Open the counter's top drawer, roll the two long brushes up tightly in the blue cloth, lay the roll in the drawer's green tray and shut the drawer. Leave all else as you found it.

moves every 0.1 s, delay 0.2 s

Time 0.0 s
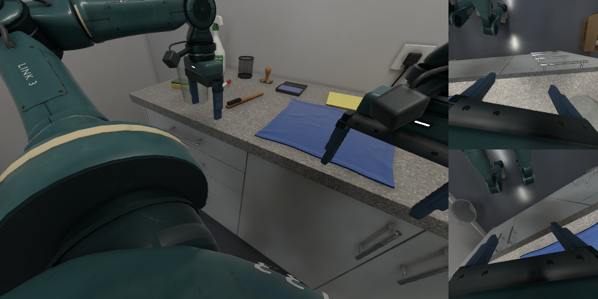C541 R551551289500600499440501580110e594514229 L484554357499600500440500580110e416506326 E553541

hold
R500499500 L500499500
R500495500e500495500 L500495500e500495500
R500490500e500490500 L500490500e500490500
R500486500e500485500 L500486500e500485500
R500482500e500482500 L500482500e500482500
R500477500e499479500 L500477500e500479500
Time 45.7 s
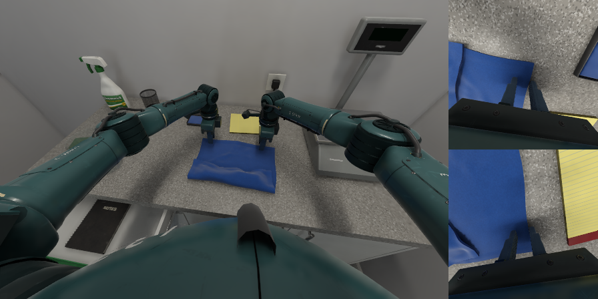C548 R537628367500600501516499599025e569555301 L484627378500600500516500599025e441561318 E508548

R500504500 L500504500
R500504500 L500504500
R500504500 L500503500
R500504500500500500493 L500503500500500500493
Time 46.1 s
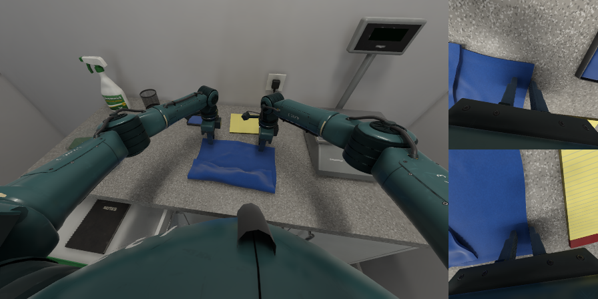C548 R537629367500600501516499599025e569555301 L484629378500600500516500599025e442562317 E508548

R500505500
R500504499500500500490 L500503499500500500490
L500504499
R501505499499500500497 L500504499500500500495
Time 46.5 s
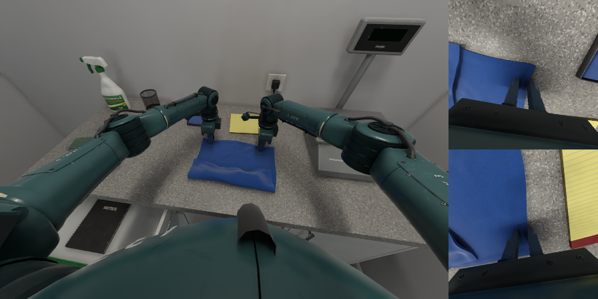C548 R537630368500600501516499599014e569556302 L484629378500600500516500599015e442562318 E508548

hold
R501505498500500499495 L499504499500500500495
L499504498
R501505498
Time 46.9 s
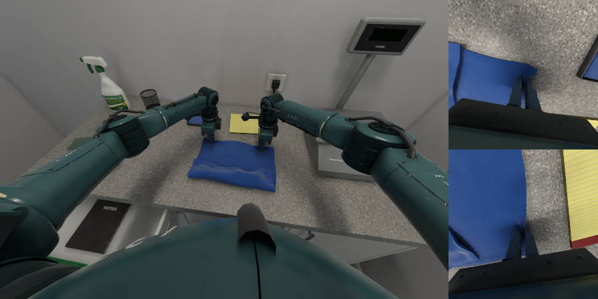C548 R537629367500600501515499599004e569556302 L485629378500600501516499599004e441562318 E508548

R501505498499500500500
hold
hold
R500495494501500499500 L498496495501499500500
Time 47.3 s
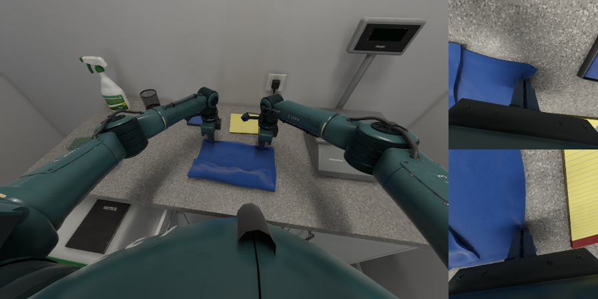C548 R537629367500600501516499599004e570556301 L484629378500600501516499599003e440563317 E508548

R499483489504500499500 L497486491504499500500
R498467483508500499500 L497471485507500499500
R497457476509500499500 L496460480508500499500
R496456469 L496458475507500499500
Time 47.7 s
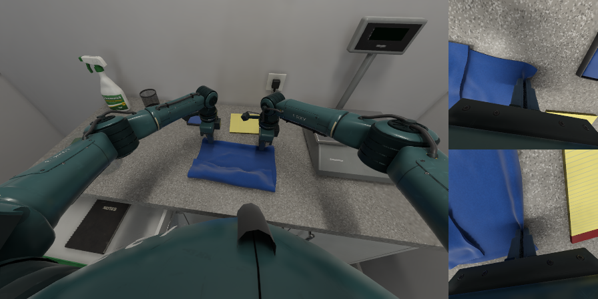C548 R536625363501600506516494599004e575553300 L484625374500600505515495599003e435563316 E508548

R495460464 L495461470504500499500
R494464459495501501500 L494464465498500500500
R493469454490501501500 L494467461493500501500
R493479450487500501500 L494473456490500502500e487490498
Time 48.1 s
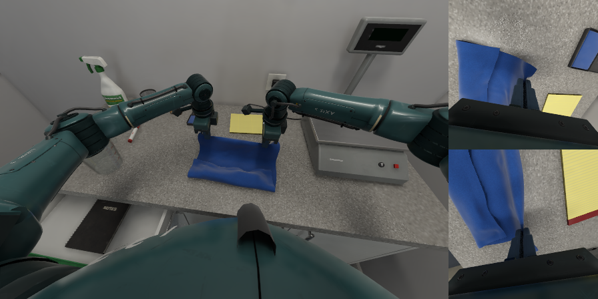C548 R534607350502599512516488598004e590544296 L482608363502599513515486598003e419559315 E508548

R492491446485499502500 L493481453489500502500e487493497
R492506446483500503500 L492493451487500502500e487494496
R492518448482500503500 L492505449484500503500e489496496
R493526455483500502500 L492517451482500503500e491506494
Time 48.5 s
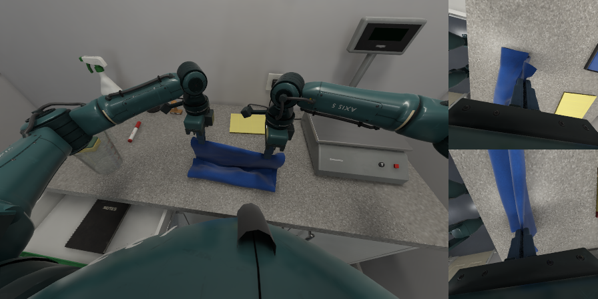C548 R531599328499600494516506599004e596540293 L479597344500600500516500599003e412556313 E508548

R494528463484500502500 L493524455483500503500e493513493
R495528471486500502500 L494526463485500502500
R497527476488500502500 L495525471487500502500
R497524481490500502500 L496525477489499502500
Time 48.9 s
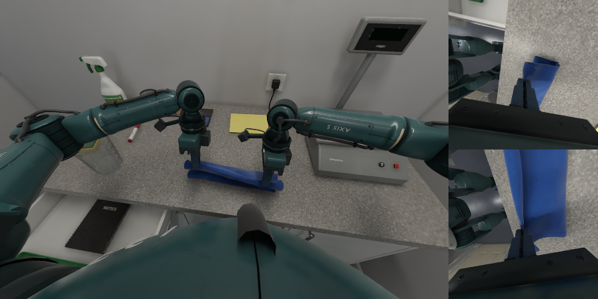C548 R528610310495595470515530594004e597548291 L476605324496597477515523596003e408558311 E508548

R498520485492500501500 L497525480490500501500
R499512492 L498522483491500501500
L498518487493500501500
R500500500 L499511493
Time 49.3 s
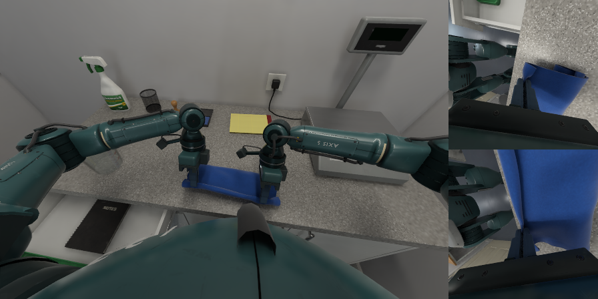C548 R527620302494591458515542589004e596555290 L474615314494592462514538591003e407564308 E508548

hold
R500500500499500500500
hold
hold
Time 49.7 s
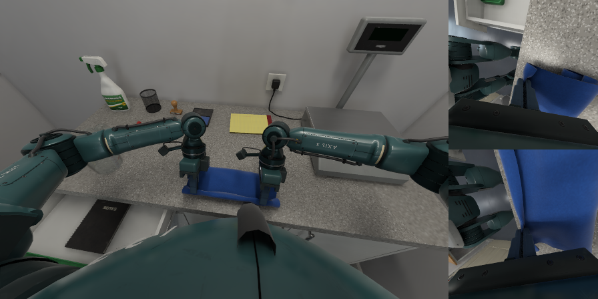C548 R527620302494590458515543589004e596556290 L474619312493591458514542590003e407567307 E508548

R500500500500500500522 L500490501499500500523
R500498500 L501479504500500500540
R500490501 L507473514503499497540
R502481502 L512473522506498494540
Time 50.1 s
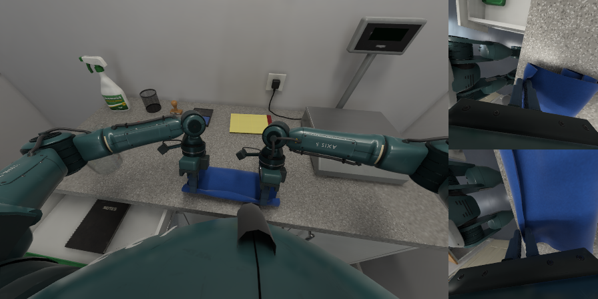C548 R527620302494590458515543589019e596556290 L474615312493591458514542589015e407565308 E508548

R510473501502500500500 L509482517504499495540
R519469499505500500500 L503494506502500498540
R530473494508500499500 L501499500500500500536
R540481489510499498500 L502500503501499499500
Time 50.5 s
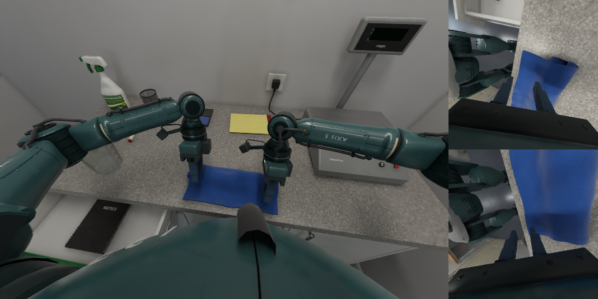C548 R530611303494591460515541590026e598552290 L477607319500593463515537592047e408562309 E508548

R544485487512499498500 L512499520506498493500
R544485487512500498500 L521499537512497488500
R544485487511500498500e536483454 L521499537512497489500
R544485487511500498500 L515500527509498492500e503498502
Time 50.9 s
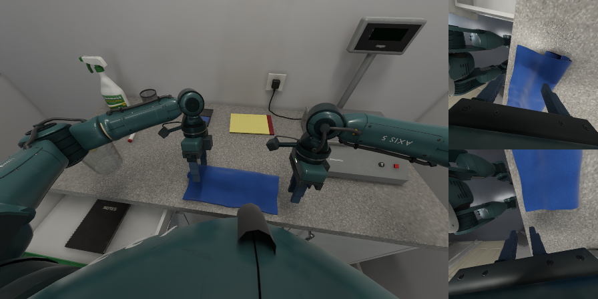C548 R549601298496597477515523596026e617544273 L482607327509595471515527595078e409562310 E508548

R544484487511500498500 L508501515505499495500
R542485488511500498500
R533489490509500498500
R523492494506500498500
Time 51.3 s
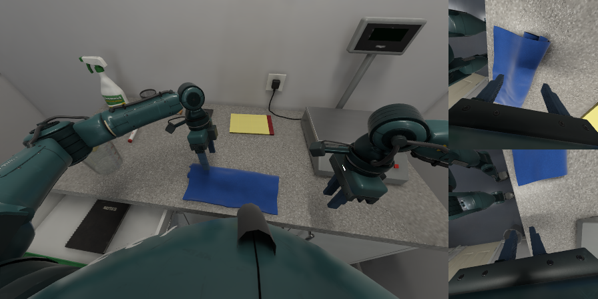C548 R566596293498600492516508598026e627539256 L486608334517596479515518597078e410562311 E508548

R512495497
hold
R500500500500500500500
hold
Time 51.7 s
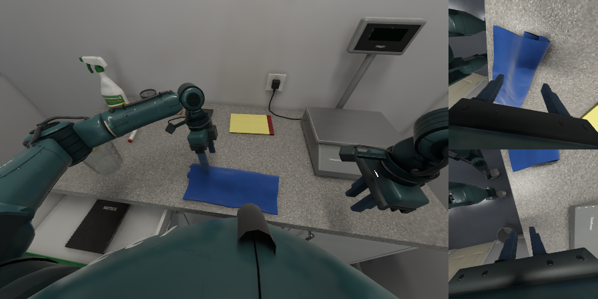C548 R574592290500600500516500599026e631537241 L486608334518596479515518597078e410562310 E508548

L500501500
L502508500
L504517500
L506526499
L507532497501500500500
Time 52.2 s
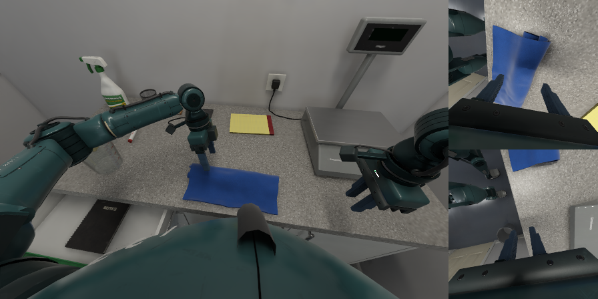C548 R574593290500600500516500599026e631537241 L486609334517596479515518597078e410562310 E508548

L506532496
L505528495
L504521496
L503514497
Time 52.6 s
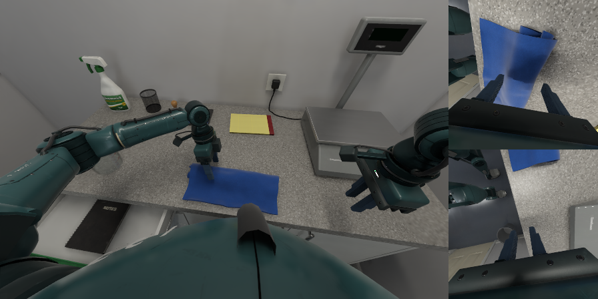C548 R574593290500600500516500599026e631538241 L489621333517596480515517597078e412568309 E508548

L501507498
L500504499500500500496
L500504499499500500500
L500503498498500500496
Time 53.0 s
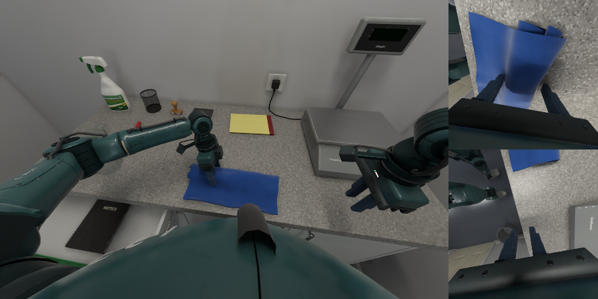C548 R574593290500600500516500599026e631538241 L490627332518597481515516598077e413571308 E508548

hold
L500503497499500500496
hold
L500502497498500500496
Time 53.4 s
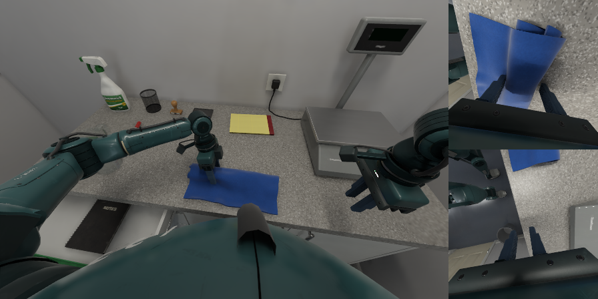C548 R574593290500600500516500599026e631538241 L490627332518597481515516598070e413571308 E508548

hold
L500502498498500500496
hold
L500502498499500500496
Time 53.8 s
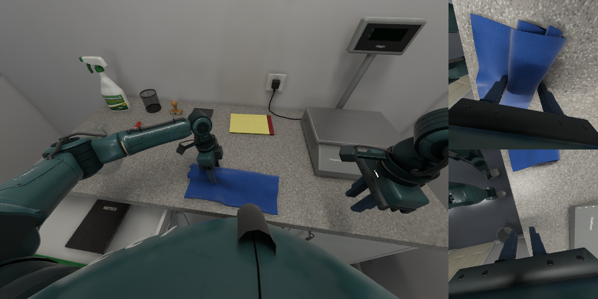C548 R574593290500600500516500599026e631538241 L490627332518596481515516598059e413571308 E508548

hold
L500502498499500500496
hold
L500501498499500501496
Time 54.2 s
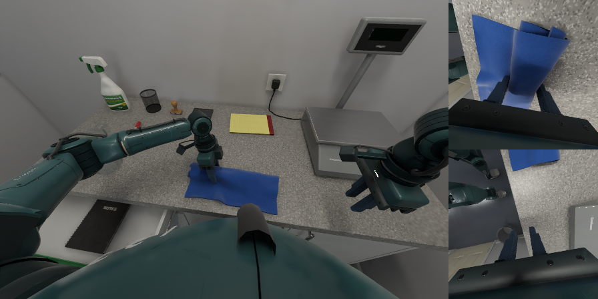C548 R574593290500600500516500599026e631538241 L490627332518596481515516598055e413571308 E508548

hold
L500501499499501500496
hold
L500501500499500500496
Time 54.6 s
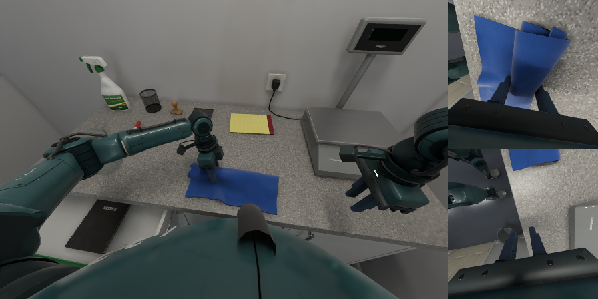C548 R574593290500600500516500599026e631538241 L490628332518597481515517597046e413571308 E508548

hold
L499501500500500500496
hold
L500501500500500500496
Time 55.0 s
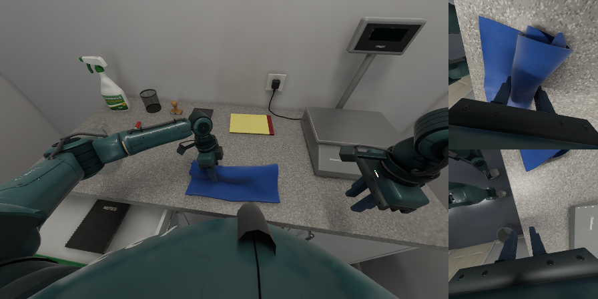C548 R574593290500600500516500599026e631537241 L490628332518596480515518597041e414571308 E508548

hold
L500500500500500500496
hold
L500501500500500500496
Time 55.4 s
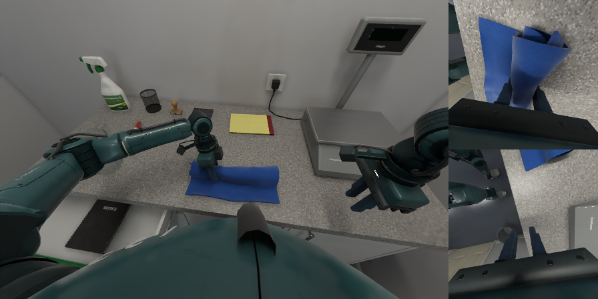C548 R574593290500600500516500599026e631537241 L490628332518596480515517597033e414571308 E508548

hold
L500501500500500500496
hold
hold
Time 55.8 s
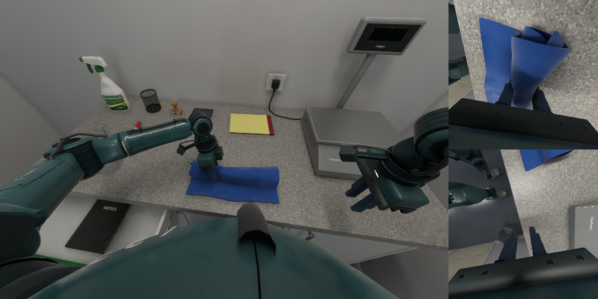C548 R574593290500600500516500599026e631537241 L490628331518596480515517597032e413571308 E508548

hold
L499489501
L500477501500500499500
L501465500
L499457498499500499500
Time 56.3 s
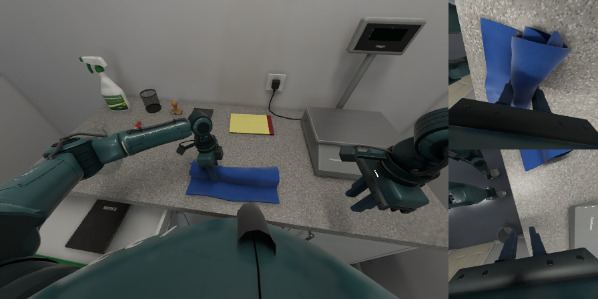C548 R574593290500600500516500599026e631537241 L490625332518596480515517597031e413569308 E508548

L492456497499500498500e487480503
L482462493500500498500
L467476487
R500500500 L455490482
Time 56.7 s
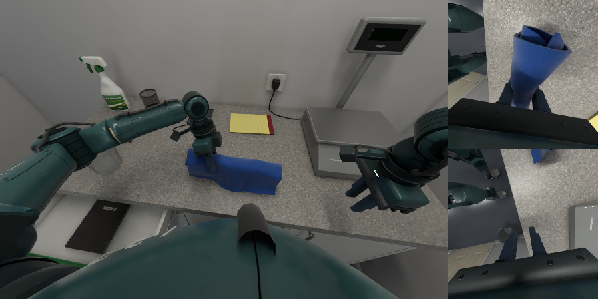C548 R574592290500600500516500599026e631537241 L489609331520596480515517597031e410564310 E508548

L450498480500500500500
L449501480
L449502481501501500500
L450503480
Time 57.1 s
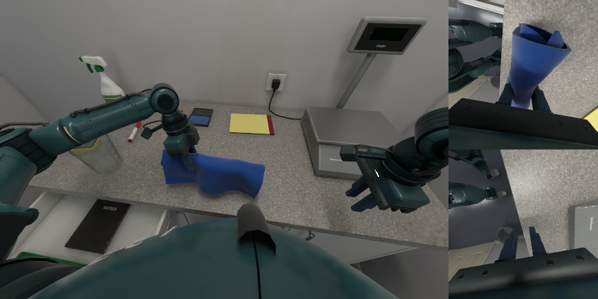C548 R574592290500600500516500599026e631537241 L471603324520596481515516598031e394559301 E508548

L450503480
L449503480500500500500
L449503481
L449505480501500500500
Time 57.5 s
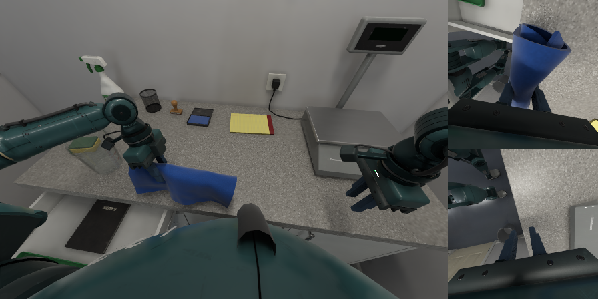C548 R574592290500600500516500599026e631537241 L449604316520596482516515598031e376553283 E508548

L450507480500500500500
L450508479
L450509480498500500500
L450510480497500500500
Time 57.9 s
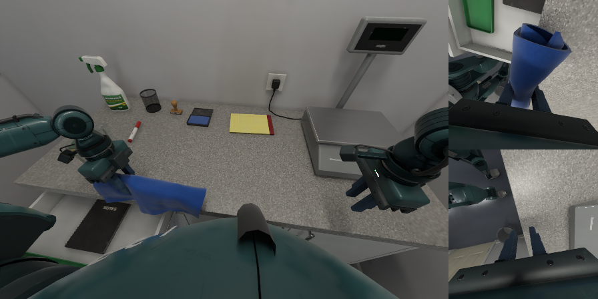C548 R574592290500600500516500599026e631537241 L427606307521596482516514598031e366540262 E508548

L451511479497500501500
L451512479497500501500e501481477
L451513479497500501500e501488480
L451514479497500501500e502488486
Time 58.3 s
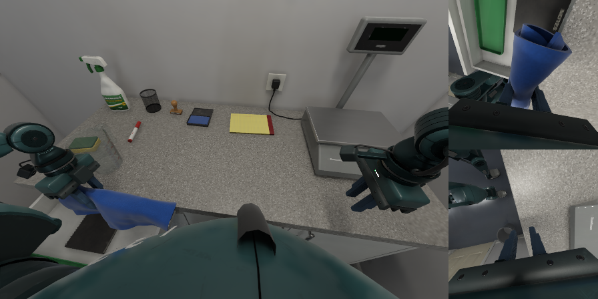C548 R574592290500600500516500599026e631537241 L406611299520596479516518597031e364528248 E508548

L451514479497500501500e502490490
L451514478497500501500
L452514479497500500500
L452516479496501500500
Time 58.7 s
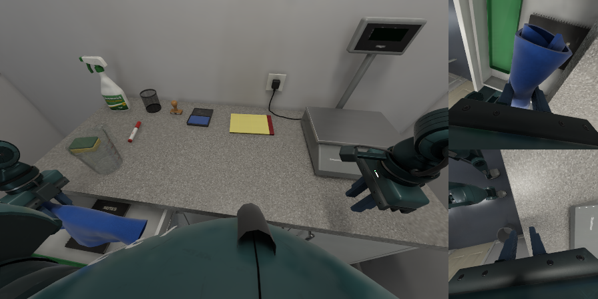C548 R574592290500600500516500599026e631537241 L382618288519595474515523596031e365522241 E508548

L456523484496501501500
L464531490495500502500
L478541498493500502500
L492547504492500501500
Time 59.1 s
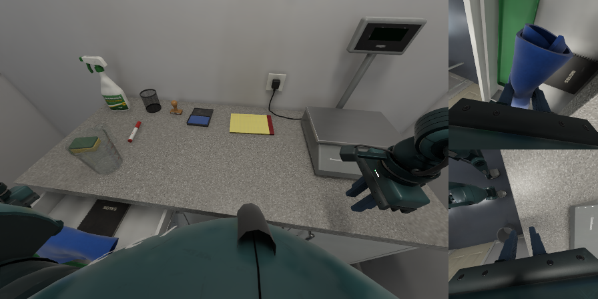C548 R574592290500600500516500599026e631537241 L364625281519593470516527595031e365523242 E508548

L498543496494500501500
L498535484
L496526474
L496521471
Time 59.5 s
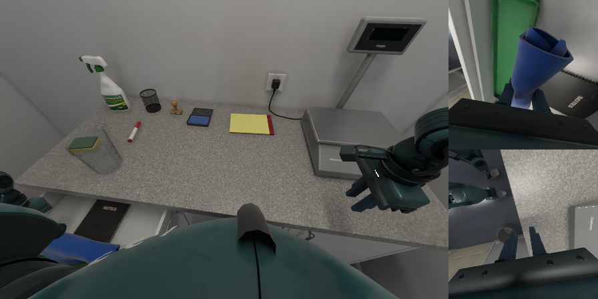C548 R574592290500600500516500599026e631537240 L358643280518590460515537592031e364536254 E508548

L496515471
L496512472
L496510472
L496510474
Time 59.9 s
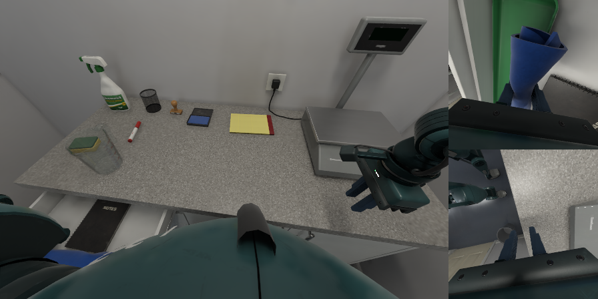C548 R574592290500600500516500599026e631537240 L356653267518590461515537592031e364538255 E508548

L497512482
L498513491
L500511501
L502508507
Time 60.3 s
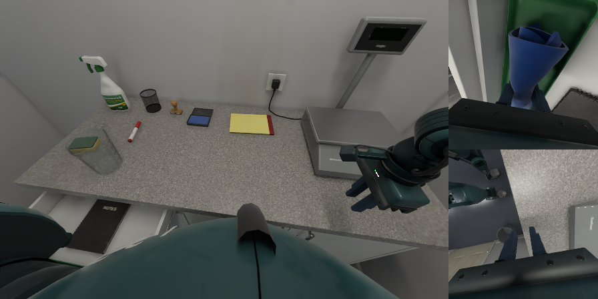C548 R574592290500600500516500599026e631537241 L355658257518590461515537592031e364540256 E508548

L502504507
L500501503500500501500
hold
hold
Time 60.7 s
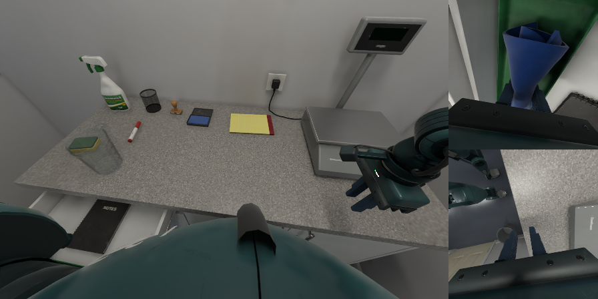C548 R574592290500600500516500599026e631537241 L355661259518590460515537592031e365543257 E508548

hold
E502500
E518501
E546504
E581507
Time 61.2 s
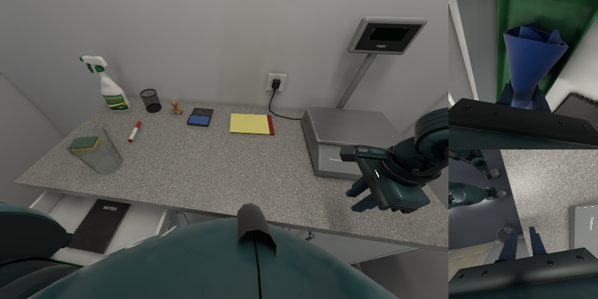C548 R574592290500600500516500599026e631537240 L355661260517590460515538591031e365543258 E508548

E610509
E628510
E630510
E615509
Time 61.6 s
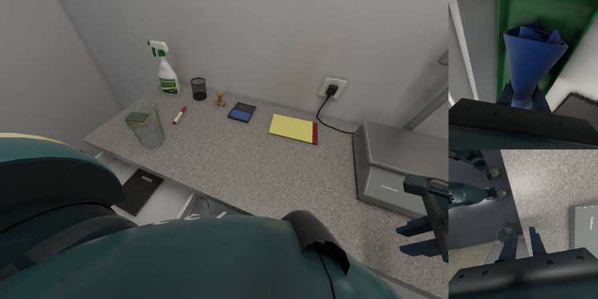C550 R590592261500600500549500587026e626537194 L374660307503590457545538581031e382542301 E528550

E586507
E551504
hold
hold
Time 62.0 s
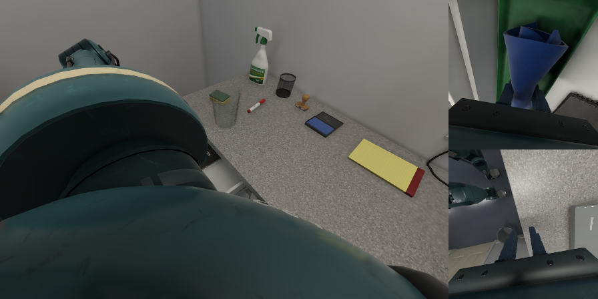C552 R593591214500600500584500554026e594536138 L424660356482590461578537550031e429541348 E556552

hold
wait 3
E496501
E477506
E447515
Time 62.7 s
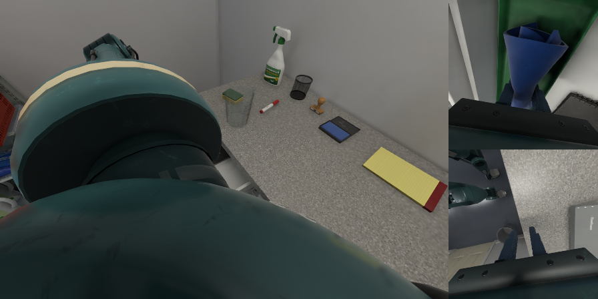C552 R592591211500600500586500551026e591536135 L428660359481590461580537547031e432541350 E558552

E412525
E385533
E370536
E372536
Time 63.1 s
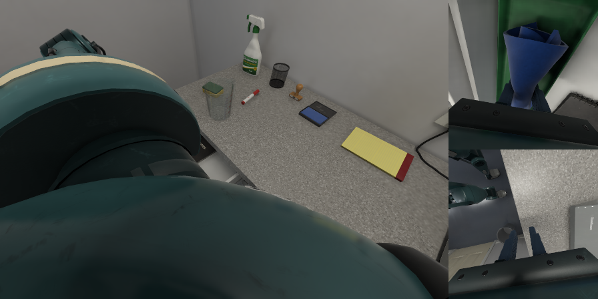C555 R595590229500600500575500566026e606535154 L406659345488590458570537561031e412540337 E548555

E389531
E421522
hold
hold
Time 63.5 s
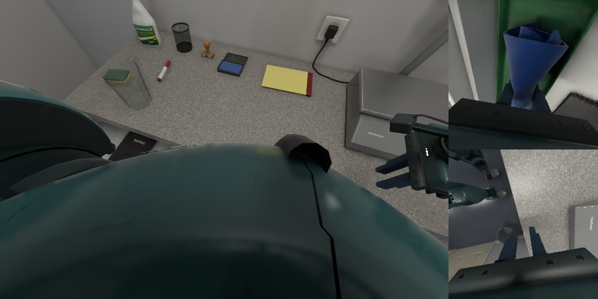C565 R580587286500600500526500597026e631533231 L359656279513590459524537589031e368538275 E514564

hold
hold
hold
hold
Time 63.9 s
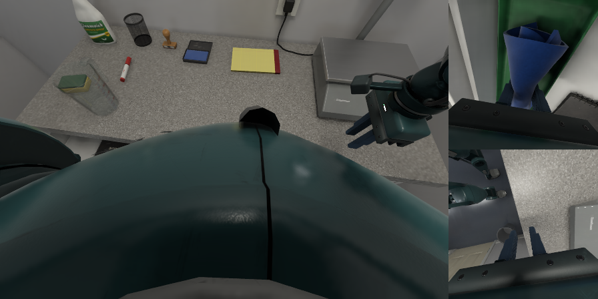C566 R574587295500600500516500599026e631532245 L355656265517590460515537591031e365537262 E508566

hold
E499494
E499473
E500447
E500431
E500437
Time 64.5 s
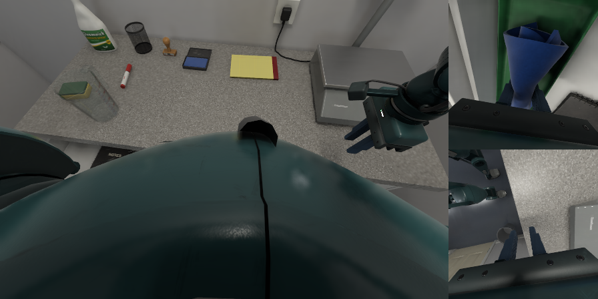C563 R574588294500600500516500599026e631533245 L355656263517590460515537592031e365538261 E508563

hold
hold
hold
hold
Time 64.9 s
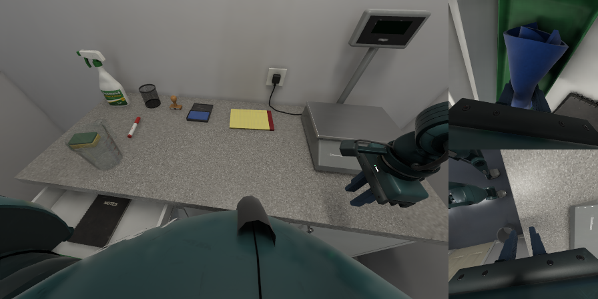C549 R574592291500600500516500599026e631537241 L355661259517590460515537592031e365542257 E508549

hold
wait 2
L500500498500502500500
L499500495500505500500
L498501493500506501500
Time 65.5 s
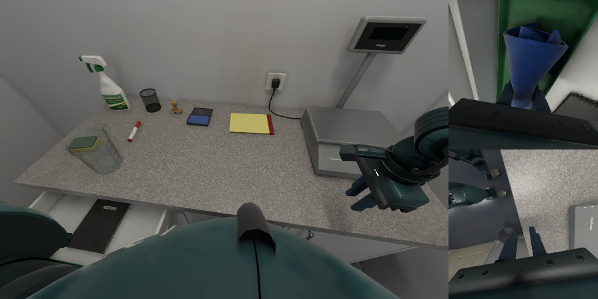C548 R574592290500600500516500599026e631537241 L355661259517590460515537591031e365542257 E508548

L498501493500505500500
hold
L500500498500501500500
hold
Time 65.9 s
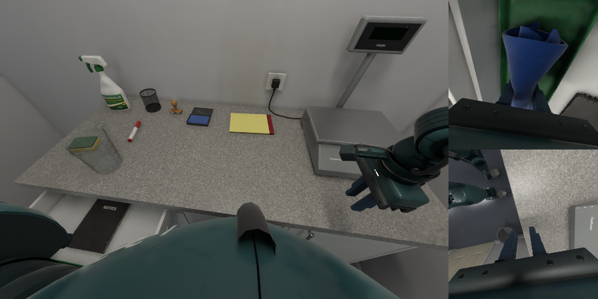C548 R574592290500600500516500599026e631537241 L354661256515590459522537590031e365542256 E508548

hold
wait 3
L500497500500500500518
L500495500
hold
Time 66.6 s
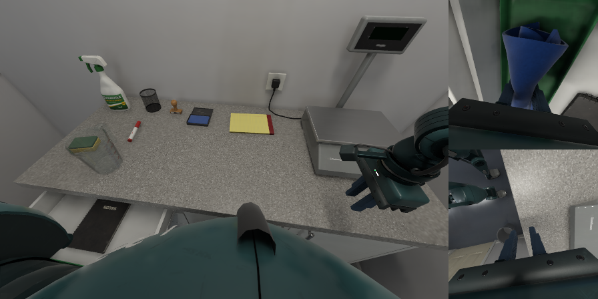C548 R574592290500600500516500599026e631537241 L355661256515590459522537590033e365541256 E508548

L500497501
L499492503
L497486506
L496479509
